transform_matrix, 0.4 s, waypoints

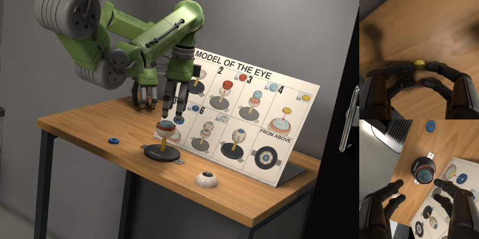R 433 -139 146, 0 0 -100, 76 64 0, 62, tips 19 -39 146, 18 39 147, -18 40 146, -18 -39 147. L 630 221 1, 3 -1 -100, -34 -94 0, 17, tips 18 17 131, 18 -16 131, -18 -14 131, -18 14 130. Base. Camera -632 -1250 667, 66 67 -33, 74 -66 14
right matrix: -0.645 0.764 0.002 0.433 0.764 0.645 -0.001 -0.139 -0.002 0.001 -1.000 0.146; gripper: 0.062; thumb: 0.019 -0.039 0.146; index: 0.018 0.039 0.147; middle: -0.018 0.040 0.146; ring: -0.018 -0.039 0.147
left matrix: 0.938 -0.344 0.034 0.630 -0.344 -0.939 -0.010 0.221 0.035 -0.002 -0.999 0.001; gripper: 0.017; thumb: 0.018 0.017 0.131; index: 0.018 -0.016 0.131; middle: -0.018 -0.014 0.131; ring: -0.018 0.014 0.130
base: 0.000 0.000 0.000

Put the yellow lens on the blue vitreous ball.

right matrix: -0.644 0.765 -0.003 0.431 0.765 0.644 -0.004 -0.228 -0.001 -0.005 -1.000 0.136; gripper: 0.063; thumb: 0.019 -0.040 0.146; index: 0.018 0.040 0.147; middle: -0.018 0.040 0.147; ring: -0.018 -0.040 0.147
left matrix: 0.938 -0.344 0.033 0.629 -0.344 -0.939 -0.009 0.221 0.034 -0.003 -0.999 0.001; gripper: 0.020; thumb: 0.018 0.019 0.131; middle: -0.018 -0.006 0.131; ring: -0.018 0.006 0.131
